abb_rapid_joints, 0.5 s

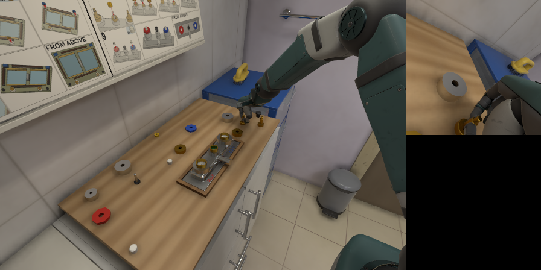R joints 48 41 94 5 0, 514 -474 75, 4 -4 -100, 67 -74 6, 1, tips 18 34 106, 18 56 108, 7 43 67. Torso joints 582. Base. Camera 268 228 553, 43 -67 -61, -85 -52 -2
MoveAbsJ [47.6,40.8,93.6,5.1,0.0], vmax, fine, tool0;
g_MoveTo 0.7;
Set_thumb [17.9,34.0,106.2];
Set_index [18.5,56.1,108.2];
Set_middle [6.8,43.3,67.1];
Set_torso [581.5];
Set_base [0.0,0.0,0.0];

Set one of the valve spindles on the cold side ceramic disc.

MoveAbsJ [44.6,34.1,100.3,5.1,0.0], vmax, fine, tool0;
g_MoveTo 0.0;
Set_thumb [18.3,39.6,102.8];
Set_index [20.2,48.6,104.3];
Set_middle [6.8,43.3,63.7];
Set_base [0.1,0.0,0.0];
